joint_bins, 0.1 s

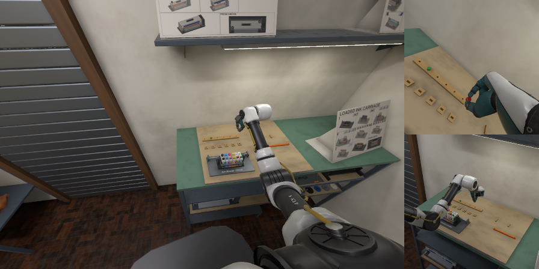R joints 34 28 79 27 -74 -4, 595 -434 124, 5 -1 -100, 100 -4 5, 2, tips 15 34 124, 16 58 125, 6 44 64, -10 42 57, -22 41 52. Torso joints 398. Base. Camera 77 -30 665, 69 -22 -69, -31 -95 0

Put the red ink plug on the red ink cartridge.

110 139 153 148 126 126 0 128 131 127 129 126 127 128 128 128 128 128 128 128 128 128 128 128 128 128
